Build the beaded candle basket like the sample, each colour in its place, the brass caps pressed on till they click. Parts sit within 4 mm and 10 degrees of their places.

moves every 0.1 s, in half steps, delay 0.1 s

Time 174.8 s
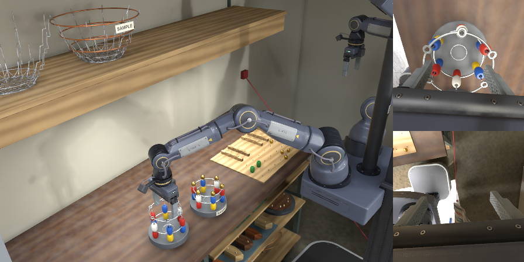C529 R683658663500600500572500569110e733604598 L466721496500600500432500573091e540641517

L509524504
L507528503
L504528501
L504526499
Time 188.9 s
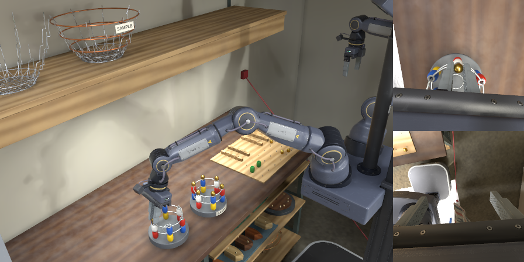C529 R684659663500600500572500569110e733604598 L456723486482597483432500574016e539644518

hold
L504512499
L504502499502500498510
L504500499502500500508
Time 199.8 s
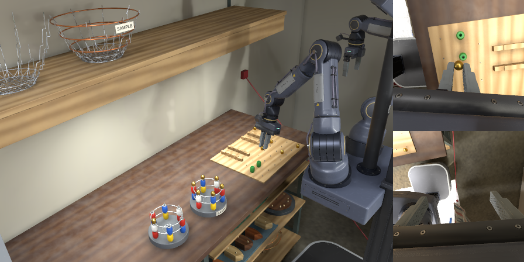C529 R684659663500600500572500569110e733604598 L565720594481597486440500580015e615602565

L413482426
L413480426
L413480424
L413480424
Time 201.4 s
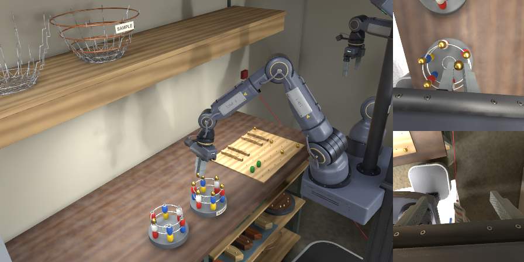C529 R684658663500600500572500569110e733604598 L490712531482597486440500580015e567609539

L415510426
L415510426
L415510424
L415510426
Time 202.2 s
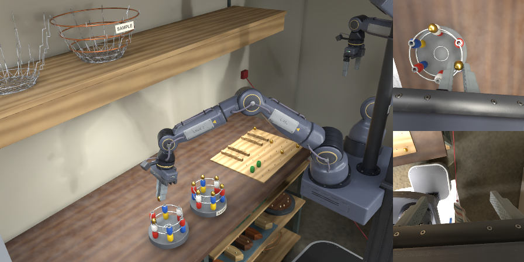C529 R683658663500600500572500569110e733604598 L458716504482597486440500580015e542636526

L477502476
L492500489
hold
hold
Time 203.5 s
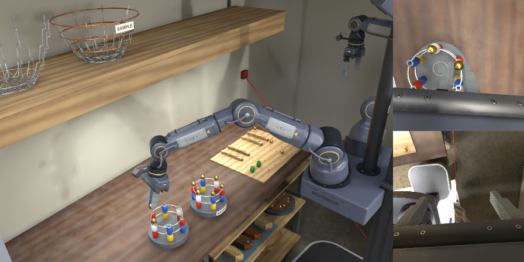C529 R683658663500600500572500569110e733604598 L453719501480597485440500580015e540640524

L504512499498500502500
L504512499
L504512499
L504512497
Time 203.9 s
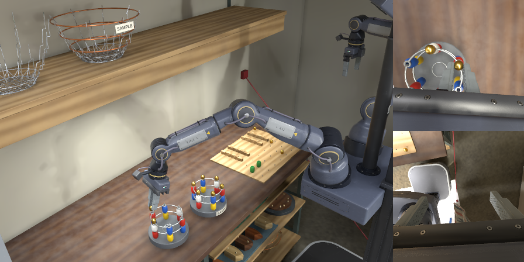C529 R683658663500600500572500569110e733604598 L453721501480597484440500580015e540640525

L504510499
L504506499
hold
hold
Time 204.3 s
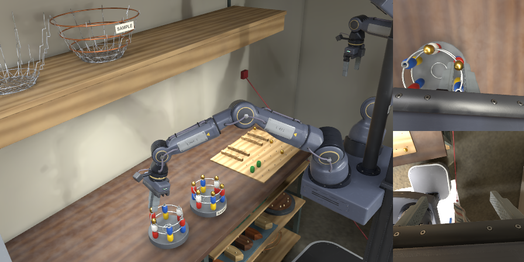C529 R683658663500600500572500569110e733604598 L453723501480597484440500580015e540641525

hold
hold
L506500501
L508500501
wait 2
L506490499
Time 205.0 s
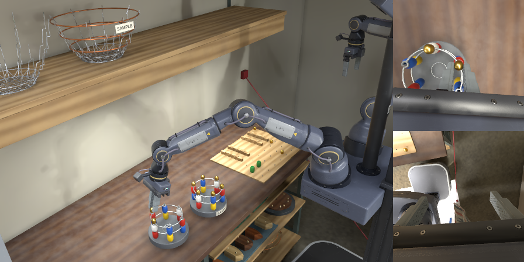C529 R683658663500600500572500569110e733604598 L454723501479597484440500580015e540640525

L506484499
L506492499
L506510499
L504520499
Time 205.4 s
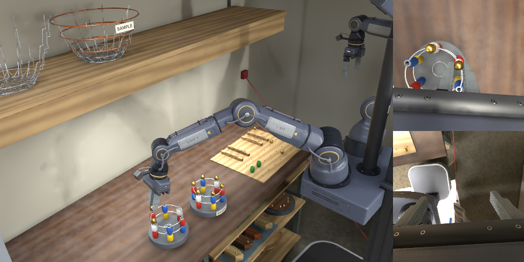C529 R684658663500600500572500569110e733604598 L454722501479597484440500580015e540640525

L504522499
L506522499
L506524501
hold
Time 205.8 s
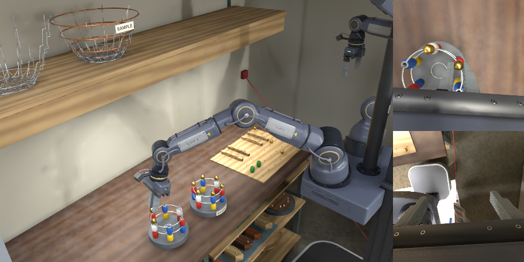C529 R684658663500600500572500569110e733604598 L454723501478596484440500580015e540640525

hold
L506522499
hold
L506520499
L506512499
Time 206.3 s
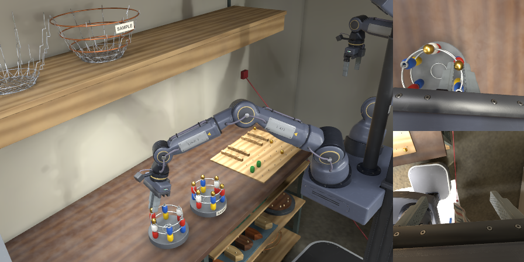C529 R684659663500600500572500569110e733604598 L454724501478596484440500580015e540641525

L506502499502500498515
L506500499502500498500
hold
hold
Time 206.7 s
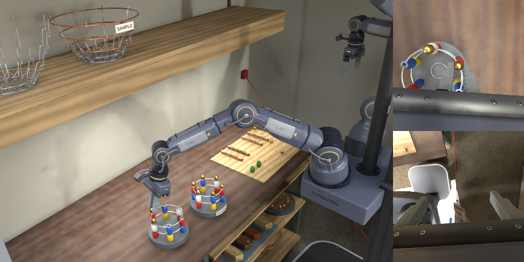C529 R683658663500600500572500569110e733604598 L454724501479597484440500580015e540640525

hold
hold
hold
hold
hold
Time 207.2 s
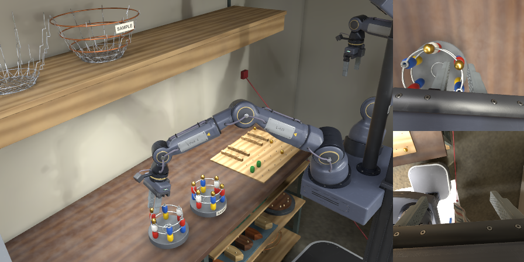C529 R683658663500600500572500569110e733604598 L454724501479597485440500580030e540640525

hold
L506480501
L511462506
L535452526502500500500
L564460551502500498500
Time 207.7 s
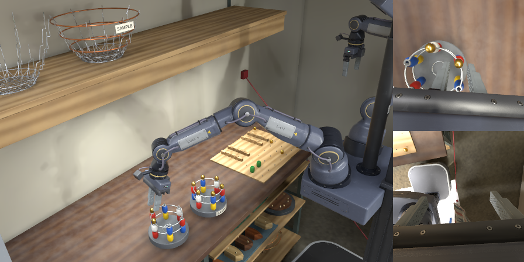C529 R683658663500600500572500569110e733604598 L455719502479597485440500580030e543635526

L586474570502500498500
L593492575501500496500
L595502576503500495500
L593504577503500495500e545460547
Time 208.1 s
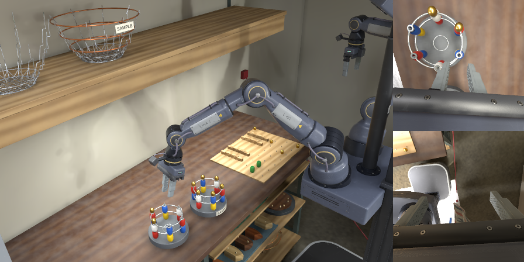C529 R684658663500600500572500569110e733604598 L474715519482597487440500580030e555619534

L593504575503500495500e543466547
L593504577503500495500
L593504575503500495500
L593504577503500495500
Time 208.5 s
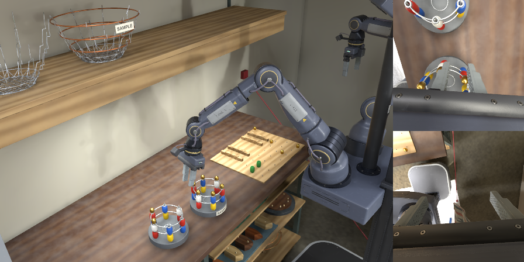C529 R684658663500600500572500569110e733604598 L491715533484598488440500580030e567610540

L593504575503500495500
L593504575
L593504575501500496500
L593506577503500495500
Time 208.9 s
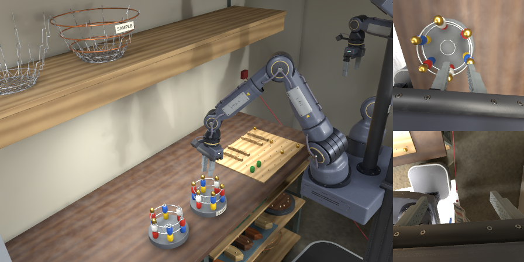C529 R684658663500600500572500569110e733604598 L510716549486599490440500580030e578604544

L591510575503500495500
L591512575503500495500
L593516577503500495500
L590518573503500495500
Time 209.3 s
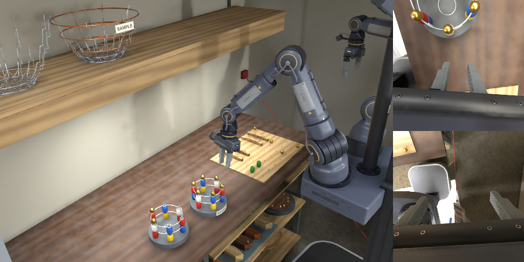C529 R684658663500600500572500569110e733604598 L531718567489599492440500580030e587601549

L590518573503500495500
L591518575503500495500
L590518573503500495500
L591518575503500495500
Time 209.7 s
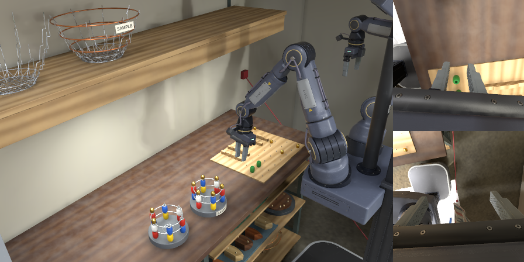C529 R684658663500600500572500569110e733604598 L547721581492599494440500580030e596601557

L590518573503500495500
L593520575503500495500
L591520575504500497500
L590518573504500497500
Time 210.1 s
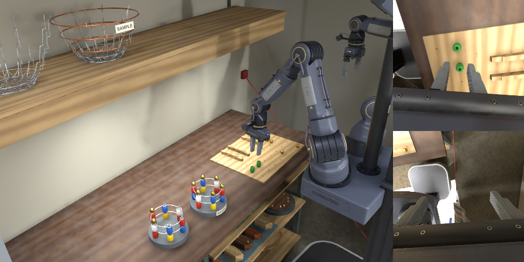C529 R684659663500600500572500569110e733604598 L565725596495600495440500580030e605603566

L591518575505500495500
L591518575505500495500
L588520571503500495500
L588522571503500495500
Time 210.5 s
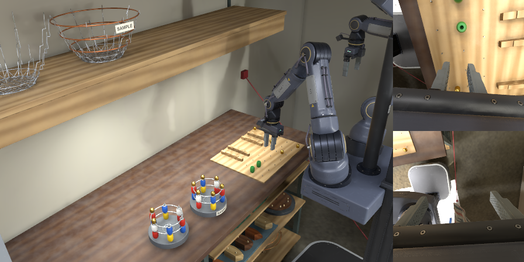C529 R684659663500600500572500569110e733604598 L584729612497600498440500580030e616608574

L577526563503500495500
L560528548504500497500
L538528530
L521524515
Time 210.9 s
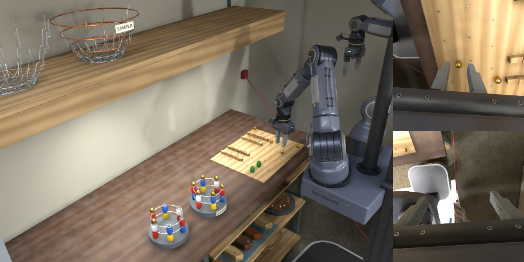C529 R684659663500600500572500569110e733604598 L599734625499600499440500580030e622614580

L507512503
hold
hold
hold
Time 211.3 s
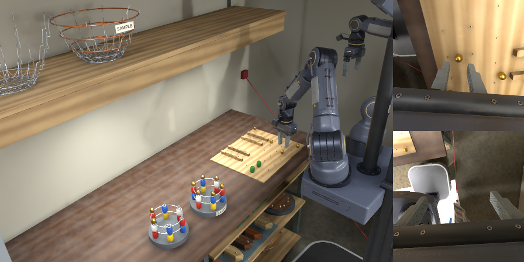C529 R684659663500600500572500569110e733604598 L600736626499600500440500580030e623615581

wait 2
L497502496
L495502497
L497502496
hold
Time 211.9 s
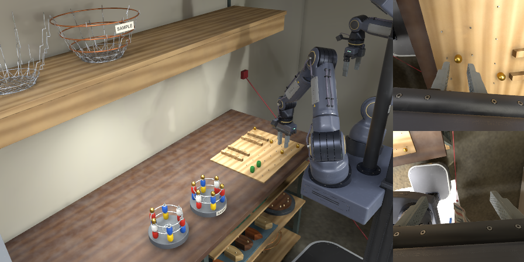C529 R684659663500600500572500569110e733604598 L600736626499600500440500580030e622615582

hold
L499522496
L499542496
L499548494
L499536496
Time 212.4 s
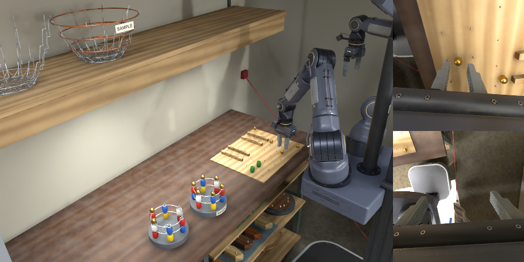C529 R684659663500600500572500569110e733604598 L599742626499600500440500580030e621618585

L501520496
L502508498
hold
L500502498502500500470
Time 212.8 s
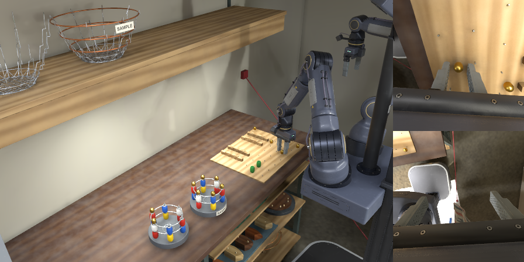C529 R684659663500600500572500569110e733604598 L599745626499600500440500580030e621620587

hold
hold
L501500496
hold
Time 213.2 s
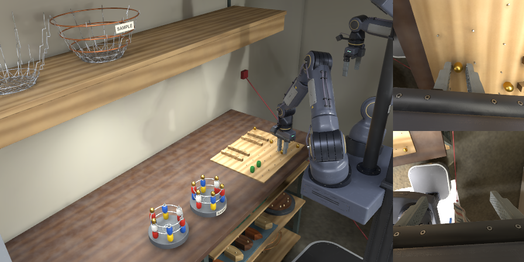C529 R684659663500600500572500569110e733604598 L599745626500600500440500580016e620620587

hold
hold
hold
L500482498
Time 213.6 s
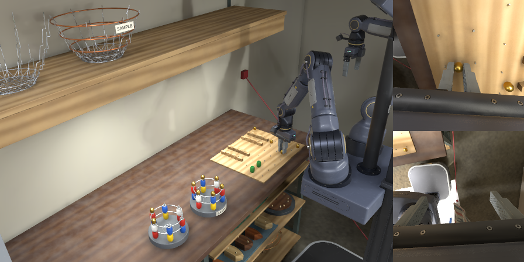C529 R684659663500600500572500569110e733604598 L599745626500600500440499580015e620620586

L499460496
L490432488
L475418474
L449426454
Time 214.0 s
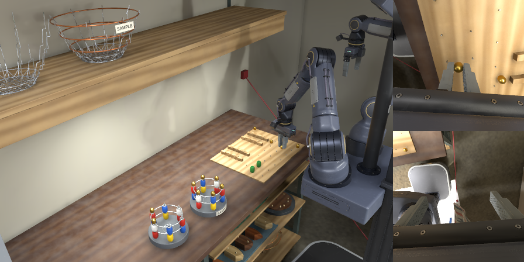C529 R684659663500600500572500569110e733604598 L597733624500600501440499580015e620611578

L430452438
L415468426
L415478424
L415480424
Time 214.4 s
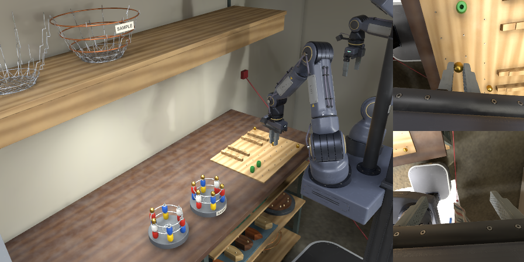C529 R684659663500600500572500569110e733604598 L581725610500600501440499580015e610604567

L413480424498500500500
L413480424
L415480424
L415480424
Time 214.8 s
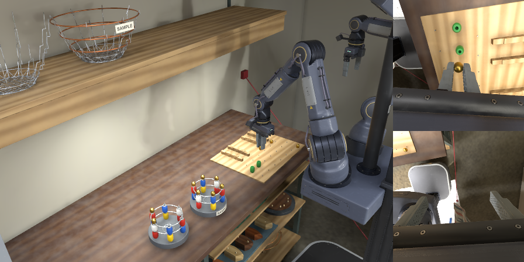C529 R684659663500600500572500569110e733604598 L563720595500600500440500580015e600600558

L413478424
L415480426
L415478424
L417480426
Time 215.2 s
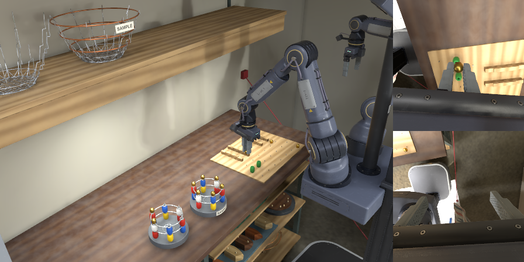C529 R684658663500600500572500569110e733604598 L546716580500600500440500580015e591599548

L413478424
L415480424
L417482426
L415484424
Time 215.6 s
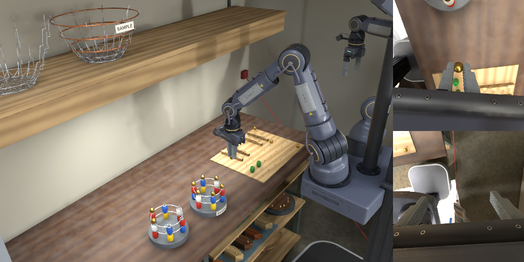C529 R684658663500600500572500569110e733604598 L528712565500600500440500580015e583600541

L413488424
L413498424
L415506424
L413510422
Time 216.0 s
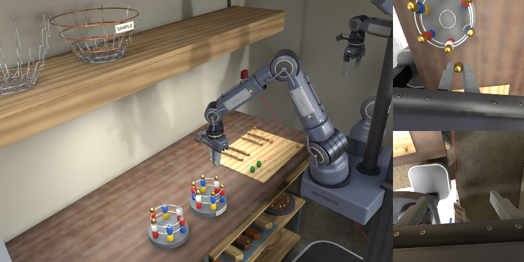C529 R684658663500600500572500569110e733604598 L507711548500600500440500580015e573605538

L415510424
L415510424
L415510426
L417512426
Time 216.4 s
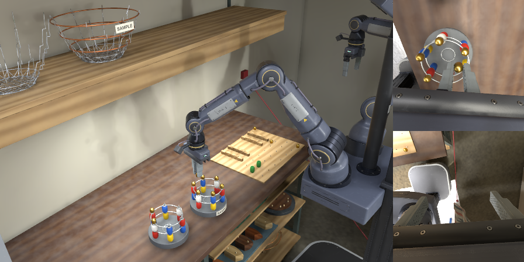C529 R684658663500600500572500569110e733604598 L491713534500600500440500580015e561614536

L415512424
L415512424
L417510426
L429510436
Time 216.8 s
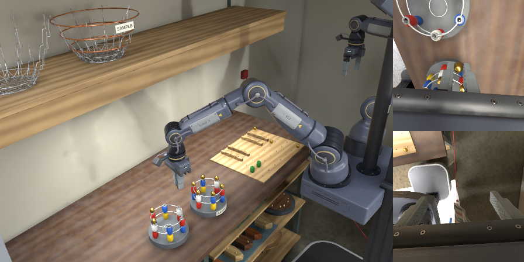C529 R683658663500600500572500569110e733604598 L473715519501600500440500580015e547628530

L442508448
L461504464
L477502476
hold
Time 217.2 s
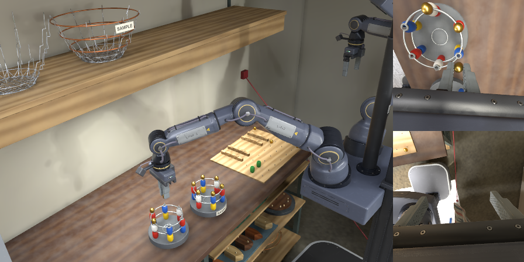C529 R683658662500600500572500569110e733604598 L463716510500600500440500580015e540640524

L502500498
hold
hold
L506514499
L506528499
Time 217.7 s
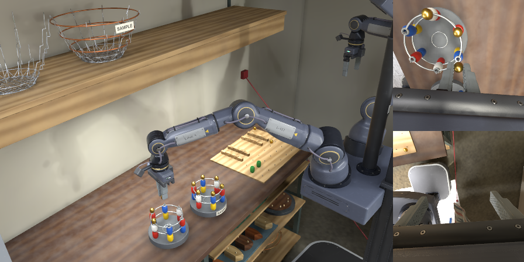C529 R683658663500600500572500569110e733604598 L463716510500600500440500580015e540640524

L506534501
L504530499
L506524499
L506522499
